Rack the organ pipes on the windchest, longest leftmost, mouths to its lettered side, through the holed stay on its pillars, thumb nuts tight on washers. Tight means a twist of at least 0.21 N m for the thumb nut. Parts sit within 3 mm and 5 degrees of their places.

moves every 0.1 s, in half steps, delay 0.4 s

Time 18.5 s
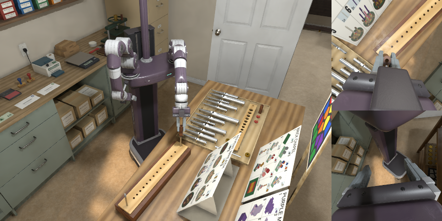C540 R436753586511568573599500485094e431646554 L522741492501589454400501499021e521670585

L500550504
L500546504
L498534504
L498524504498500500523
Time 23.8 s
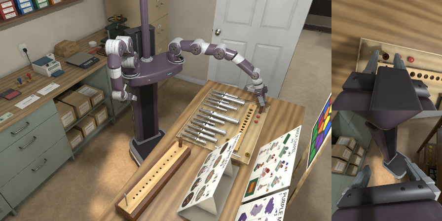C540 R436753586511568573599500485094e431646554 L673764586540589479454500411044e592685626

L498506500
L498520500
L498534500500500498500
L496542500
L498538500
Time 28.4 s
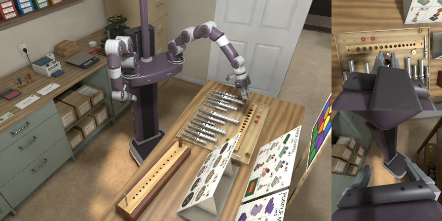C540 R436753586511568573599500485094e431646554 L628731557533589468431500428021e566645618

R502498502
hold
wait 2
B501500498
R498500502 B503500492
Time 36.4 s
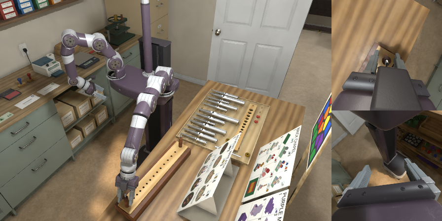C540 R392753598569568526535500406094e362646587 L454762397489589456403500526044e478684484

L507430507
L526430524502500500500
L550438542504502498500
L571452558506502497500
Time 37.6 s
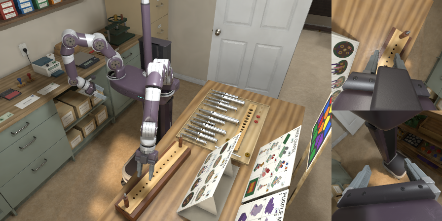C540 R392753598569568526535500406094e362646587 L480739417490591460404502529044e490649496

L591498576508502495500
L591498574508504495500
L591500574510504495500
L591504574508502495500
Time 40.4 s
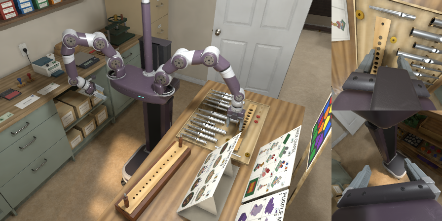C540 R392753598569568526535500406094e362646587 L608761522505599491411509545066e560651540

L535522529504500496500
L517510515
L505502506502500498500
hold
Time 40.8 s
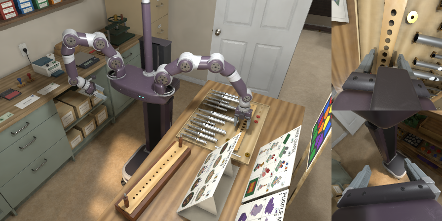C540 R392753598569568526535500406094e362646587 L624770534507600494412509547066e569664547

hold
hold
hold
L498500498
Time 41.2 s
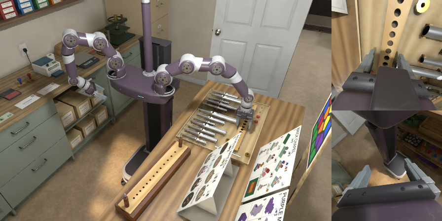C540 R392753598569568526535500406094e362646587 L627772537509600495413510548066e571669548

L496500498
hold
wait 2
L498514502
L499530506
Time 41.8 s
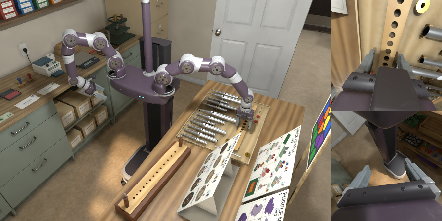C540 R392753598569568526535500406094e362646587 L627773537509600495413510548066e571669548

L499540506
L498540504
L498534500
L498524500
L498512500
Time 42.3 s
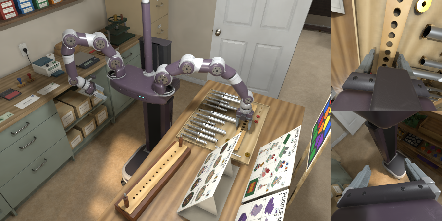C540 R392753598569568526535500406094e362646587 L627777538509600495413510548066e573673549

hold
hold
hold
L498498500500500500468
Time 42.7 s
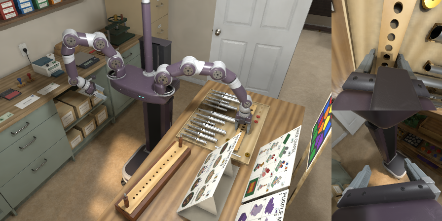C540 R392753598569568526535500406094e362646587 L627784538509600496413510548066e573678548

hold
hold
hold
L498490500
L498474500
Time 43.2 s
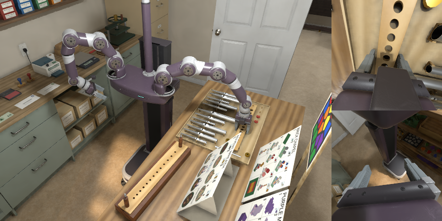C540 R392753598569568526535500406094e362646587 L627784538509600495413510548052e573678548

L488454497
L467440493500502500500
L440436485
L416444479
L402454476
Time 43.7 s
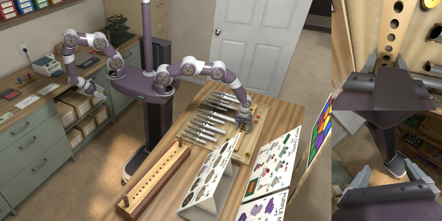C540 R392753598569568526535500406094e362646587 L627782538509600495413510548052e573676549

L397458475500502502500
L397460475
L395460473500502502500
L397460471
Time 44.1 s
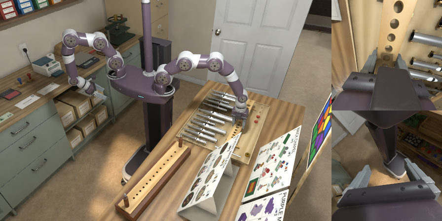C540 R392753598569568526535500406094e362646587 L616771535510599495413511548052e567661547

L397460469500504502500
L399462467
L399462465
L400464462500502502500
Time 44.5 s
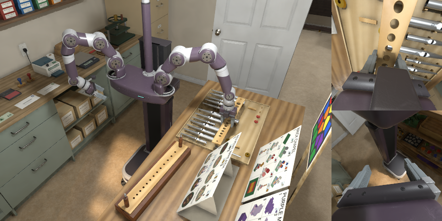C540 R392753598569568526535500406094e362646587 L593762529510599495414511549052e552643542

L402466460
L404466456500502502500
L404466454
L404468452500504502500
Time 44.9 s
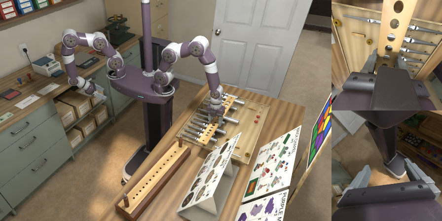C540 R392753598569568526535500406094e362646587 L572754521510599495414511550052e537634539

L405472448
L407474444
L409474442
L410476439498504504500
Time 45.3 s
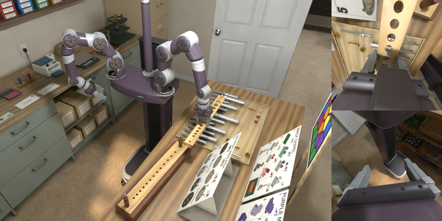C540 R392753598569568526535500406094e362646587 L555748513510599495415511551052e526628537

L412478437
L414480433500504502500
L416482429
L417484427
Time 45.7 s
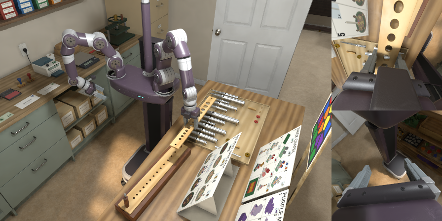C540 R392753598569568526535500406094e362646587 L533741500510599495415511552052e511624534

L417484425
L419484425498502502500
L423484422498504502500
L425486422
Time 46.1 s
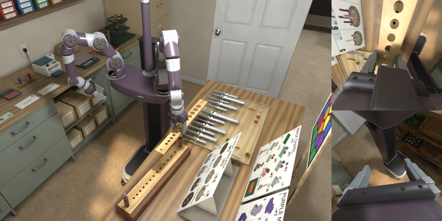C540 R392753598569568526535500406094e362646587 L515738486510599496416511553052e502625529

L425488418
L425488416498502502500
L426490416
L429492418
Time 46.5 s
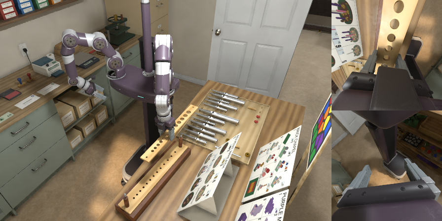C540 R392753598569568526535500406094e362646587 L501735473509599495417510554052e497627523

L429494418498502502500
L424506432
L416526457498502500500
L421544491
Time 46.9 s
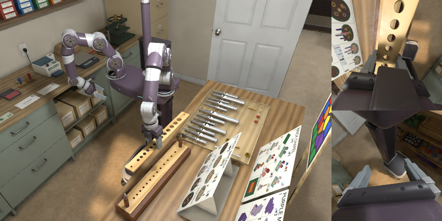C540 R392753598569568526535500406094e362646587 L483733453509600496417510555052e488636509

L438554527
L460548546498502502500
L480534542
L492518527
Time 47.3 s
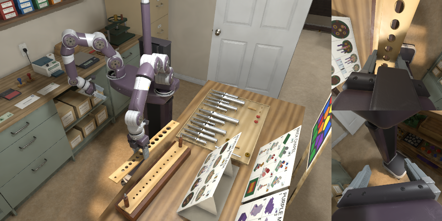C540 R392753598569568526535500406094e362646587 L467736441509599495418510556052e479646501

hold
hold
hold
hold
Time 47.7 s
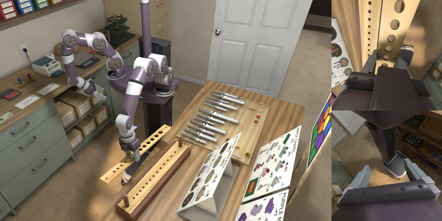C540 R392753598569568526535500406094e362646587 L459745449508599494418510557052e475646503

hold
hold
L504498504
hold
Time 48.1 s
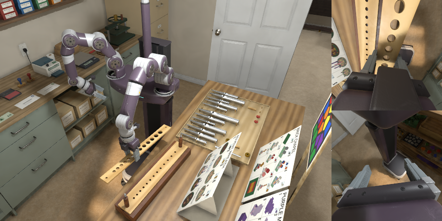C540 R392753598569568526535500406094e362646587 L459746449508600495418510557052e475646503

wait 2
L515498493502500500500
L533500483504500500500
L552502469506500499500
L565502460506498497500
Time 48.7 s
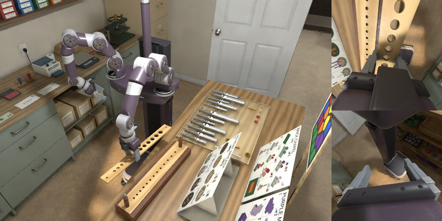C540 R392753598569568526535500406094e362646587 L459746449508600495418510557052e475646503

L570502454506498497500
L568502456506500497500
L555500465504500500500
L540498476502500500500
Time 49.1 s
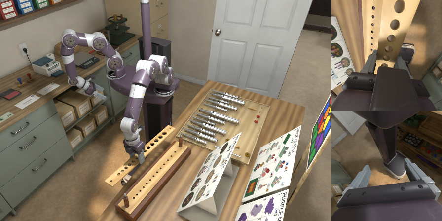C540 R392753598569568526535500406094e362646587 L469746443509600499418508557052e480650499

L521500490502500498500
hold
hold
hold
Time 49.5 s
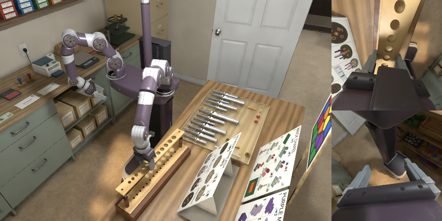C540 R392753598569568526535500406094e362646587 L480747436509600502418506557052e486655493

hold
hold
L502504504502500500500
L503510506504500502500
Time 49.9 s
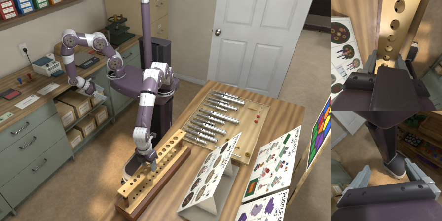C540 R392753598569568526535500406094e362646587 L481747435510599503418507557052e486655492

L502512504
L502512500
L502510500
L502508502
hold
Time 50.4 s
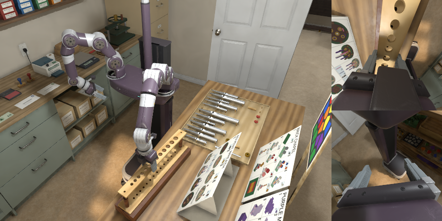C540 R392753598569568526535500406094e362646587 L481749436509599505418505557052e486655491

hold
hold
L500506502
L500514502
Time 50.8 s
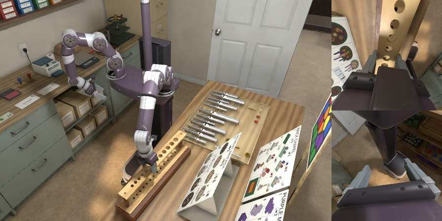C540 R392753598569568526535500406094e362646587 L481751435509599505418505557052e486657490

L500520502
L502518502
L502510502
hold
hold
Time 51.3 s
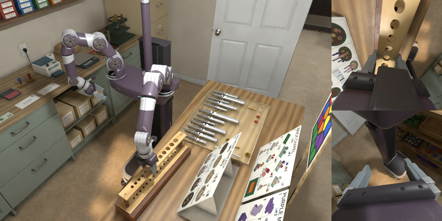C540 R392753598569568526535500406094e362646587 L481754435509599505418505557052e486659490

hold
L500502502
L500506502500500500514
hold
hold
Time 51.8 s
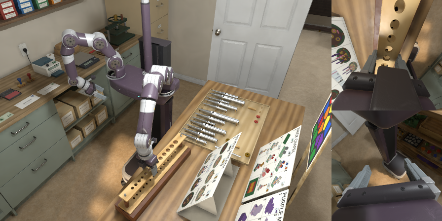C540 R392753598569568526535500406094e362646587 L481756435509599505418505557052e486660489

hold
hold
hold
L502482502
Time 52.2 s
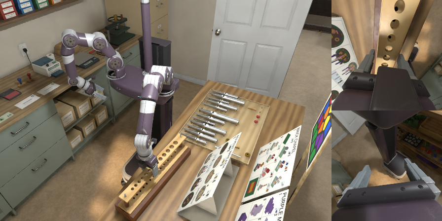C540 R392753598569568526535500406094e362646587 L481756435509599505418505557066e486660489

L506464505500498500500
L526450520498492498500
L549448536496484498500
L571454552494476499500
L586464561494470497500
L590472564494468497500
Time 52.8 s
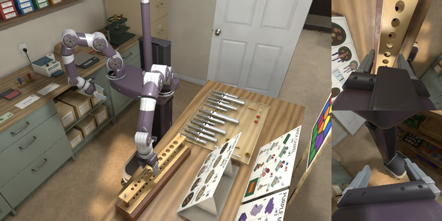C540 R392753598569568526535500406094e362646587 L483751436510599504417506555066e487655491

L592476564494468497500
L592480566496468496500
L592484568496468496478
L594488568494468497500
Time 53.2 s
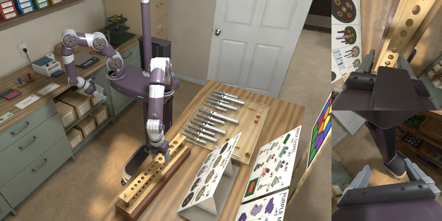C540 R392753598569568526535500406094e362646587 L499743448511599501408510538066e496641500

L594490568494468497500
L594492568494468495500
L594494568494468495500
L594498568494468497500
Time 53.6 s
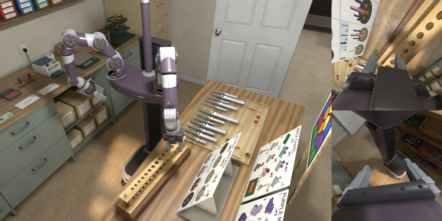C540 R392753598569568526535500406094e362646587 L519740461512599498402512515044e505633510

L594500566494466497500
L594500566494466495500
L594502568494468495500
L592504568494468495500
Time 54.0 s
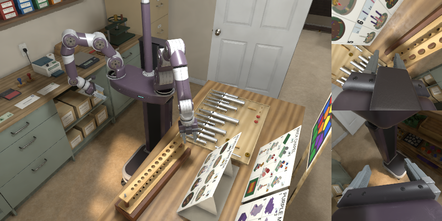C540 R392753598569568526535500406094e362646587 L538739475515599496401514492044e514629518

L592506566494468497500
L594510566494468497500
L594512568494468495500
L594512568494468495500
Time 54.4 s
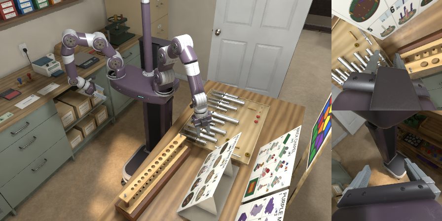C540 R392753598569568526535500406094e362646587 L555739487518598495405515471044e521628524

L594512566494468495500
L594516566494468497500
L594518566494466497500
L594520566494466495500
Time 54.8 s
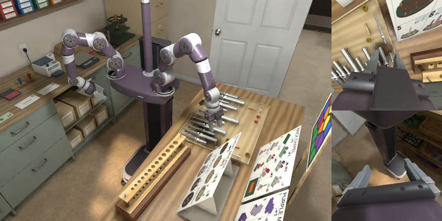C540 R392753598569568526535500406094e362646587 L577742502521598494416515447044e533630532

L592520566494468495500
L592522566494468495500
L592524566494468495500
L592528566494468495500
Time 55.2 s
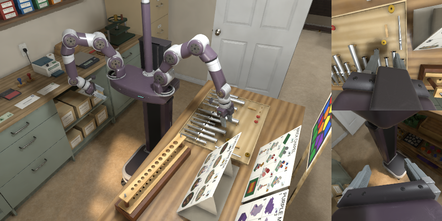C540 R392753598569568526535500406094e362646587 L596746515524597494431513429044e545635537

L590530566494468495500
L590532564494470495500
L590532564494470497500
L588536565494468497500
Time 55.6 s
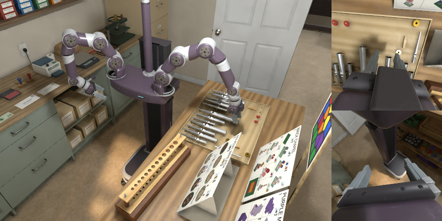C540 R392753598569568526535500406094e362646587 L615751529528596495449510415044e556643544

L588538563494468495500
L586542561494470495500
L584546561494472495500
L579546557495472494500
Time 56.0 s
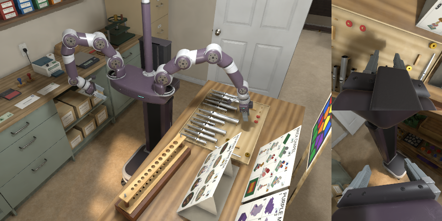C540 R392753598569568526535500406094e362646587 L634758542530595497469506405044e567655551

L571542554495474494500
L554532542495480494500
L534520525498488496500
L517508513500494496500
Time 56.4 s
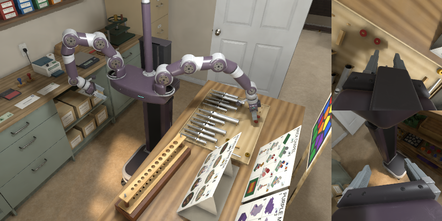C540 R392753598569568526535500406094e362646587 L649766553532595498487503401044e574668556

L504502504
L500498500500498498500
hold
hold
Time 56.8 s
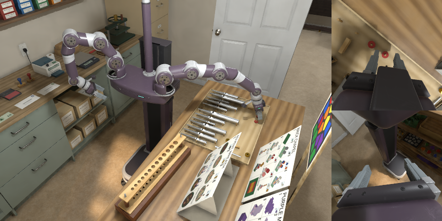C540 R392753598569568526535500406094e362646587 L659772561534594500499500400044e578687561

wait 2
L496498498
L494498497
L496496496
L498496498
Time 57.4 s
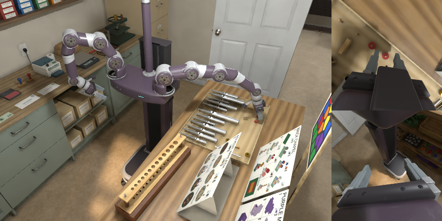C540 R392753598569568526535500406094e362646587 L660773561534594500500500400044e578687561

hold
hold
L496512500
L494526501
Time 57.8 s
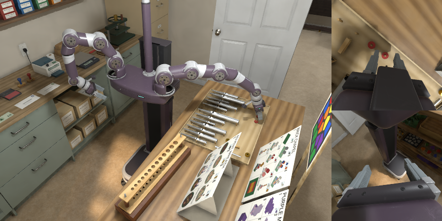C540 R392753598569568526535500406094e362646587 L659773560534594500500500400044e578687560

L494538501
L496538500
L498532500
L498522500
L498510500
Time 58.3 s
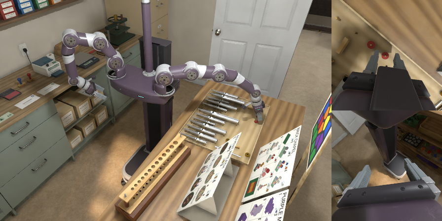C540 R392753598569568526535500406094e362646587 L659775560534594500500500400044e578689560

hold
hold
L498498498500500500471
hold
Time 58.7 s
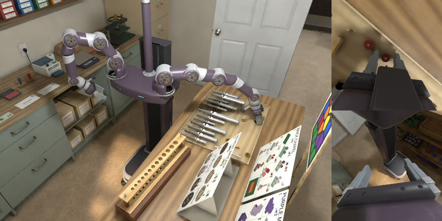C540 R392753598569568526535500406094e362646587 L659783560534594500500500400044e578695561

hold
hold
L498494500
L498480500
